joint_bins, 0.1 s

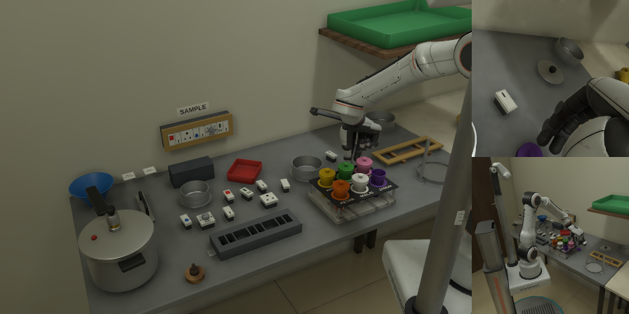R joints -35 10 119 -63 54 85, 546 206 77, -1 0 -100, 86 -51 -1, 18, tips 22 47 177, 33 86 178, 9 86 178, -14 58 94, -30 55 85. Torso joints 424. Base. Camera -692 509 842, 85 6 -52, 4 -100 -6

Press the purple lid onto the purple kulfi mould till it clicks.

128 128 128 128 128 128 35 128 128 128 128 128 128 128 128 128 128 128 128 128 128 128 128 128 128 128
